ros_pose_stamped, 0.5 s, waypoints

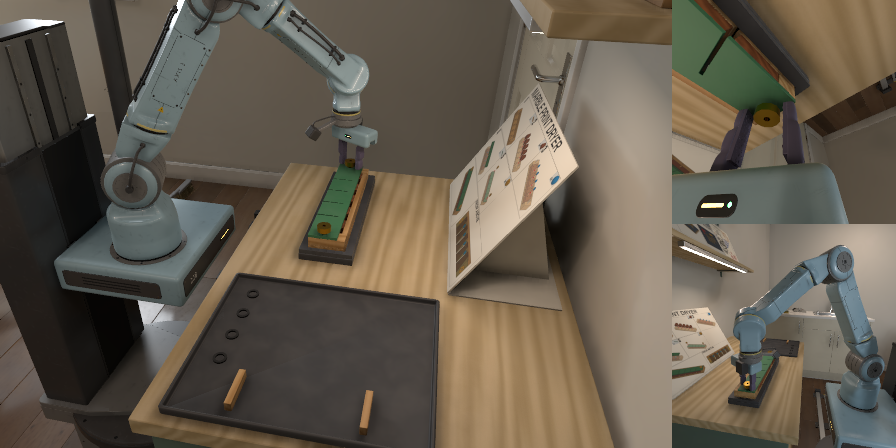R 467 226 67, 0 0 -100, -87 49 0, 37. Base. Camera 654 -872 575, -16 84 -53, 98 20 2
pose: {position: {x: 0.4668, y: 0.2256, z: 0.0675}, orientation: {x: 0.506, y: -0.863, z: 0.001, w: 0.001}}
gripper: {position: 0.0367}
base: {forward: 0.0000, left: 0.0000, turn_left: 0.000}

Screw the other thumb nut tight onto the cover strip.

pose: {position: {x: 0.4682, y: 0.2078, z: 0.0673}, orientation: {x: 0.872, y: -0.489, z: -0.001, w: -0.001}}
base: {forward: 0.0000, left: -0.0002, turn_left: 0.000}
